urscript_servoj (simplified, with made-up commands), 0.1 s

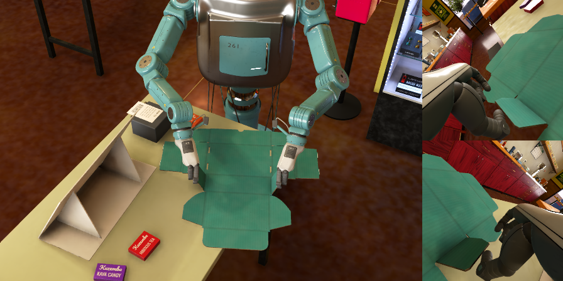R joints 77 21 -60 63 47 -56 22, 717 -142 62, 9 4 -99, 96 27 10, 28, tips 16 18 106, 16 77 108, 6 44 74. L joints 71 20 -48 66 39 -61 18, 713 153 61, 10 -4 -99, -96 25 -10, 28, tips 17 -17 107, 16 -77 107, 6 -44 74. Torso joints 233. Base. Camera 1859 26 1385, -70 -7 -71, -9 100 -1
right: servoj([1.3429, 0.3719, -1.0463, 1.0991, 0.8149, -0.9802, 0.3761])
right: rq_move(182)
right: set_thumb([0.016, 0.018, 0.106])
right: set_index([0.016, 0.077, 0.108])
right: set_middle([0.006, 0.044, 0.074])
left: servoj([1.2346, 0.3423, -0.8310, 1.1434, 0.6803, -1.0683, 0.3063])
left: rq_move(181)
left: set_thumb([0.017, -0.017, 0.107])
left: set_index([0.016, -0.077, 0.107])
left: set_middle([0.006, -0.044, 0.074])
set_torso([0.233])
set_base([0.000, 0.000, 0.0000])

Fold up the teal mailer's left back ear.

right: servoj([1.3425, 0.3279, -1.0365, 1.0774, 0.8627, -0.9506, 0.3237])
right: rq_move(179)
right: set_thumb([0.021, 0.017, 0.106])
left: servoj([1.2403, 0.2997, -0.8236, 1.1207, 0.7277, -1.0448, 0.2582])
left: rq_move(179)
left: set_thumb([0.020, -0.017, 0.106])
left: set_middle([0.007, -0.043, 0.073])
set_base([0.000, 0.000, 0.0001])
